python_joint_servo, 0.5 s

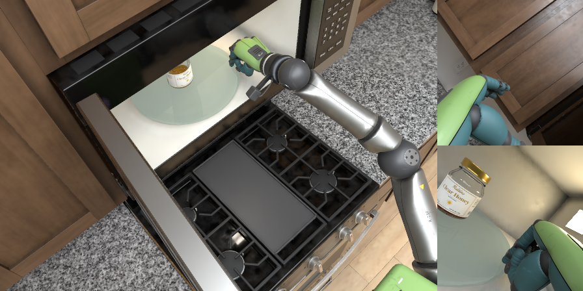R joints 122 15 -87 43 -105 50 -154, 788 -107 575, 60 10 -79, 78 14 61, 0, tips 21 44 80, 17 48 125, 6 44 74, -10 40 66, -22 39 60. L joints 27 58 65 142 69 -89 109, 296 417 544, 84 -51 17, -49 -86 -15, 96, tips 15 12 123, 21 -106 124, 4 -106 125, -13 -107 122, -28 -104 102. Camera 115 267 1328, 51 -22 -83, -52 -85 -9
right.servo_j([2.121, 0.255, -1.520, 0.748, -1.833, 0.874, -2.682])
right.gripper.move(0.000)
right.move_thumb(0.021, 0.044, 0.080)
right.move_index(0.017, 0.048, 0.125)
right.move_middle(0.006, 0.044, 0.074)
right.move_ring(-0.010, 0.040, 0.066)
right.move_little(-0.022, 0.039, 0.060)
left.servo_j([0.464, 1.009, 1.128, 2.473, 1.204, -1.555, 1.903])
left.gripper.move(0.096)
left.move_thumb(0.015, 0.012, 0.123)
left.move_index(0.021, -0.106, 0.124)
left.move_middle(0.004, -0.106, 0.125)
left.move_ring(-0.013, -0.107, 0.122)
left.move_little(-0.028, -0.104, 0.102)

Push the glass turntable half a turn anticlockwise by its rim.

right.servo_j([2.099, 0.181, -1.505, 0.588, -1.809, 0.839, -2.771])
right.move_thumb(0.022, 0.045, 0.080)
right.move_index(0.017, 0.045, 0.124)
right.move_middle(0.006, 0.043, 0.075)
left.servo_j([0.463, 1.009, 1.126, 2.472, 1.204, -1.554, 1.902])
